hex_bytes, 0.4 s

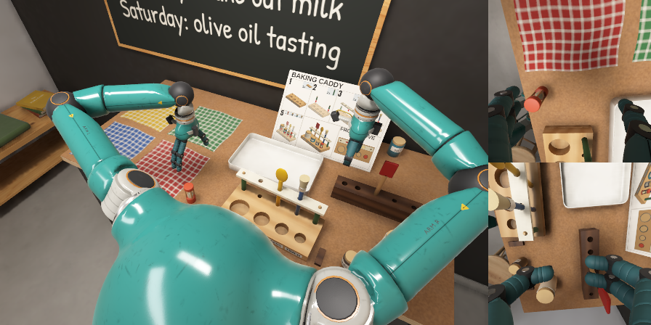R 306 578 596, 1 100 2, 48 -2 87, 36, tips 0 -27 129, 12 26 131, -12 26 131. L -182 682 714, 0 100 0, 58 1 81, 126, tips 0 75 145, 12 -74 147, -12 -74 147. Base. Camera 828, 0 71 70, 100 0 0

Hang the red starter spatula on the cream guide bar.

4B1A2580E83D8027BCB65800800800800800800800800800800800800800800800000800800800800800800800800800800800800
